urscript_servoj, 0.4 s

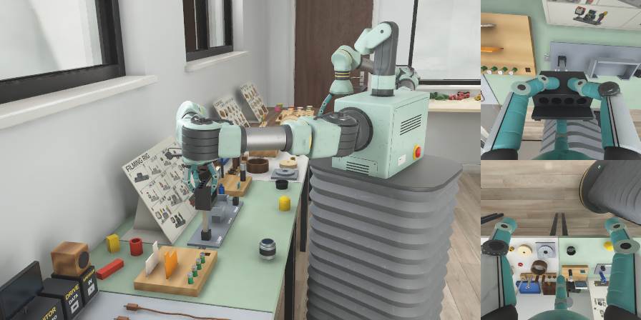R joints 113 71 -87 118 -124 139 88, 367 -369 318, 0 0 -100, 0 100 0, 142, tips 0 -82 147, 71 41 147, -71 41 147. L joints 98 65 -95 107 -119 112 -21, 440 363 189, -5 -3 -100, 89 -45 -3, 30, tips 0 21 143, 15 -3 142, -29 -15 147. Torso joints 433. Base. Camera -498 1171 670, 65 -70 -30, -73 -68 -2
servoj([1.9794, 1.2424, -1.5108, 2.0642, -2.1579, 2.4178, 1.5280]) # right
rq_move(0) # right
set_thumb([0.000, -0.082, 0.147]) # right
set_index([0.071, 0.041, 0.147]) # right
set_middle([-0.071, 0.041, 0.147]) # right
servoj([1.7085, 1.1335, -1.6620, 1.8707, -2.0838, 1.9471, -0.3619]) # left
rq_move(201) # left
set_thumb([0.000, 0.021, 0.143]) # left
set_index([0.015, -0.003, 0.142]) # left
set_middle([-0.029, -0.015, 0.147]) # left
set_torso([0.433])
set_base([0.000, 0.000, 0.0000])

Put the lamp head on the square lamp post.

servoj([1.9799, 1.2427, -1.5106, 2.0653, -2.1579, 2.4183, 1.5286]) # right
servoj([1.6943, 1.1353, -1.6593, 1.8755, -2.0870, 1.9338, -0.3437]) # left
rq_move(228) # left
set_thumb([0.000, 0.013, 0.140]) # left
set_index([0.002, -0.008, 0.138]) # left
set_middle([-0.006, 0.001, 0.136]) # left
set_base([0.000, 0.000, -0.0003])
